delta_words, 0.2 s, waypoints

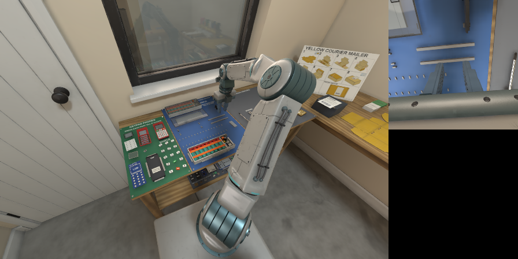R 160 514 647, 0 100 0, 90 0 43, 30. Base. Camera 586, 0 72 69, 100 0 0

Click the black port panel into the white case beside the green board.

R left 2 down 2 away 48 tipaway 0 B500500500
